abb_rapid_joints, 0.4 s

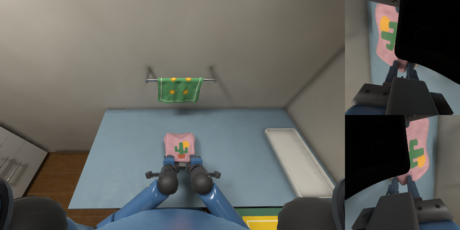R joints -39 -29 136 -25 -75 -52, 360 -107 97, 65 0 -76, 76 1 65, 26. L joints -56 -17 128 -32 -86 -39, 360 15 97, 65 0 -76, -76 0 -65, 27. Torso joints 681. Base. Head 0 52. Camera 106 0 801, 62 0 -78, 0 -100 0
T_ROB_R: MoveAbsJ [-38.8,-28.6,135.7,-24.8,-75.0,-52.1], vmax, fine, tool0;
T_ROB_R: g_MoveTo 26.5;
T_ROB_L: MoveAbsJ [-55.9,-16.7,127.8,-32.4,-86.0,-39.3], vmax, fine, tool0;
T_ROB_L: g_MoveTo 26.5;
Set_torso [681.1];
Set_base [0.0,0.0,0.0];
Set_head [0.0,51.6];

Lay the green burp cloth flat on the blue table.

T_ROB_R: MoveAbsJ [-37.7,-27.1,139.2,-19.6,-84.8,-55.7], vmax, fine, tool0;
T_ROB_L: MoveAbsJ [-55.6,-15.3,131.0,-27.3,-94.2,-41.8], vmax, fine, tool0;
Set_base [0.0,0.1,0.0];
Set_head [0.0,51.8];
